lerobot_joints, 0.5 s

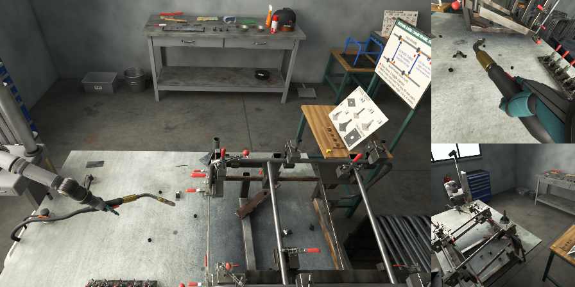R joints -54 70 30 55 -14 35 29, 202 596 124, -55 4 -83, 56 76 -33, 10, tips 16 55 93, 23 121 81, 6 33 74. Torso joints 571. Base. Camera 980 1083 1198, -76 2 -66, 0 100 3
{"j1.pos": -54.2, "j2.pos": 70.2, "j3.pos": 29.9, "j4.pos": 55.0, "j5.pos": -14.1, "j6.pos": 34.6, "j7.pos": 29.0, "grip.pos": 12, "thumb_x.pos": 16.0, "thumb_y.pos": 54.6, "thumb_z.pos": 93.1, "index_x.pos": 22.8, "index_y.pos": 120.5, "index_z.pos": 81.5, "middle_x.pos": 5.8, "middle_y.pos": 33.4, "middle_z.pos": 73.5, "t1.pos": 570.5, "forward.pos": 0.0, "left.pos": 0.0, "turn_left.pos": 0.0}

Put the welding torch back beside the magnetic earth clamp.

{"j1.pos": -55.9, "j2.pos": 63.3, "j3.pos": 23.9, "j4.pos": 53.2, "j5.pos": -11.9, "j6.pos": 48.4, "j7.pos": 44.8, "grip.pos": 0, "thumb_x.pos": 12.0, "thumb_y.pos": 63.6, "thumb_z.pos": 87.1, "index_x.pos": 18.3, "index_y.pos": 116.4, "index_z.pos": 86.5, "middle_x.pos": 7.1, "middle_y.pos": 29.3, "middle_z.pos": 64.1, "t1.pos": 570.9, "forward.pos": 0.1, "left.pos": 0.0, "turn_left.pos": 0.0}
